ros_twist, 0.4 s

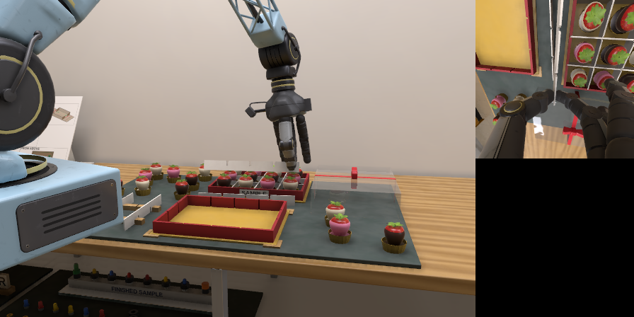R 740 -99 122, -8 -17 -98, 94 33 -13, 0, tips 0 -11 174, 30 99 175, 0 8 177, -30 99 175. Camera -206 -567 353, 81 54 -21, 55 -83 -2

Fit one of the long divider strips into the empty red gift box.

twist: {linear: {x: -0.221, y: -0.035, z: -0.041}, angular: {x: 0.00, y: 0.01, z: 0.00}}
gripper: {position: 0.000}
thumb: {thumb_x: 0.000, thumb_y: 0.000, thumb_z: 0.000}
index: {index_x: 0.000, index_y: 0.000, index_z: 0.000}
middle: {middle_x: 0.000, middle_y: 0.000, middle_z: 0.000}
ring: {ring_x: 0.000, ring_y: 0.000, ring_z: 0.000}
